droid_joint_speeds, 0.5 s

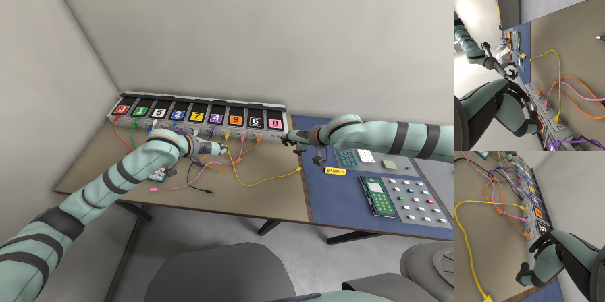R joints 55 91 -66 124 66 -41 41, 456 -300 864, 6 -9 -99, 85 53 0, 13, tips 14 21 90, 14 58 91, 5 36 63. L joints 46 30 -43 115 62 -67 -33, 483 -29 894, 70 -18 -69, 26 97 0, 12, tips 14 -22 90, 14 -57 91, 5 -37 63. Torso joints 219. Base. Head -9 46. Camera 152 -13 1331, 57 -10 -82, -15 -99 2

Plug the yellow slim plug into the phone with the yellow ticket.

[-0.42, 0.24, 0.05, 0.02, -0.63, 0.22, 0.62, 0.83, 0.000, 0.000, 0.000, 0.000, 0.000, 0.000, 0.000, 0.000, 0.000, 0.00, 0.00, 0.00, -0.01, 0.00, 0.00, 0.00, 0.85, 0.000, 0.000, 0.000, 0.000, 0.000, 0.000, 0.000, 0.000, 0.000, 0.000, 0.000, 0.000, 0.000, 0.00, 0.00]
